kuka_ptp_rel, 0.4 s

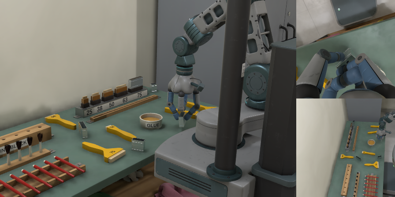R joints 109 -107 13 125 0 42 -30, 317 -167 54, 0 0 -100, 88 48 0, 13, tips 0 -16 157, -15 0 128, 0 15 160, 23 0 97. Torso joints 567. Base. Camera -534 1012 615, 62 -72 -33, -75 -66 2

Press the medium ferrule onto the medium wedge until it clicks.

PTP_REL {A1 -9.60, A2 7.61, A3 1.07, A4 -14.29, A5 -0.13, A6 12.94, A7 7.21}
GRIP(0.5)
